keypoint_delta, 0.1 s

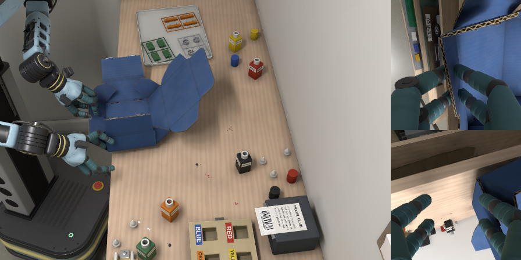R -248 1022 763, 68 68 28, -7 -32 94, 58, tips 18 -38 131, 19 36 131, -19 39 131, -19 -38 131. L -313 1038 955, 59 81 3, 81 -59 4, 0, tips 19 3 130, 19 -10 131, -19 -4 130, -19 8 131. Base. Camera 1903, 0 77 64, 100 0 0

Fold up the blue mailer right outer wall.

R516498511480517516481501520t500500500i500502500m500502500 L500500499499501499499501500t499484491i501533478m501531476r501465475 B500500500
